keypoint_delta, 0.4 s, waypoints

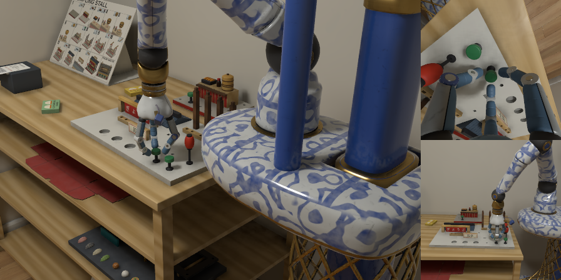R -132 592 1197, 0 100 0, -95 0 31, 33, tips 0 -25 147, 21 12 147, -21 12 147. Base. Camera 647, 1 43 90, 100 -1 0

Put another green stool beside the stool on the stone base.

R500506499504501501495500503t500500500i500500500m500500500 B500500500
